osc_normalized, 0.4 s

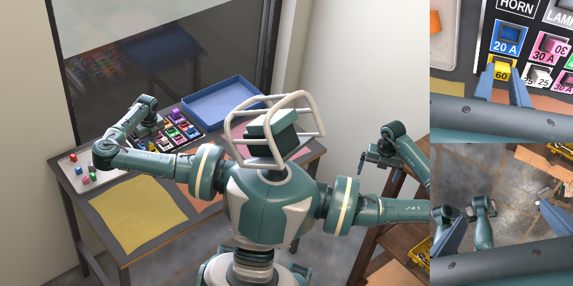R 327 -321 153, 0 0 -100, -1 -100 0, 110. L 296 520 54, 0 0 -100, 82 -58 1, 22. Base. Camera -1021 -112 1493, 69 19 -70, 30 -95 3

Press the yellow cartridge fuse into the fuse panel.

[0.000, 0.000, 0.000, 0.000, 0.000, 0.000, -1.00, 0.000, 0.000, -0.051, 0.000, 0.000, 0.000, 1.00, 0.000, 0.000, 0.000]
